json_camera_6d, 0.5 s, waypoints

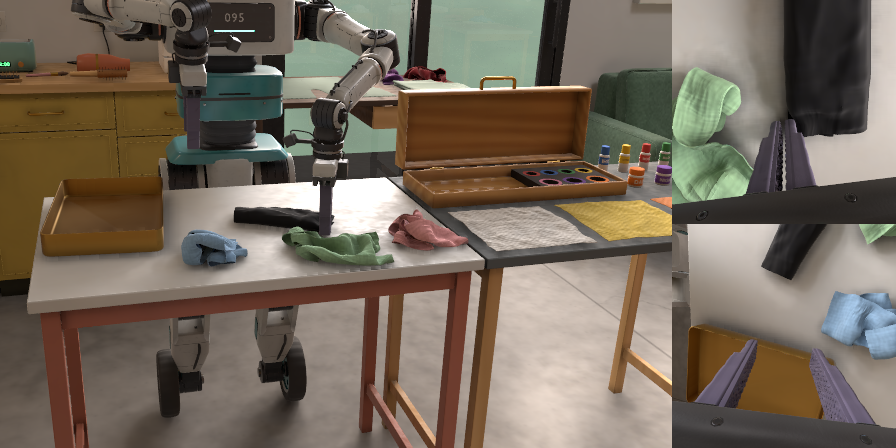R -301 -187 1610, -10 82 57, 24 57 -78, 65. L -24 10 1717, -3 94 35, 10 -35 93, 5. Base. Camera 618, 3 -94 -35
{"right": {"position": [-0.301, -0.187, 1.610], "rotation": [0.966, -0.053, 0.253, 0.237, 0.573, -0.785], "gripper": 0.065}, "left": {"position": [-0.024, 0.010, 1.717], "rotation": [-0.995, -0.063, 0.079, 0.096, -0.347, 0.933], "gripper": 0.005}, "base": [0.000, 0.000, 0.000]}

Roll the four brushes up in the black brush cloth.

{"right": {"position": [-0.301, -0.188, 1.610], "rotation": [0.966, -0.057, 0.252, 0.239, 0.568, -0.787], "gripper": 0.065}, "left": {"position": [-0.024, 0.012, 1.716], "rotation": [-0.995, -0.062, 0.076, 0.092, -0.346, 0.934], "gripper": 0.000}, "base": [0.000, 0.000, 0.000]}
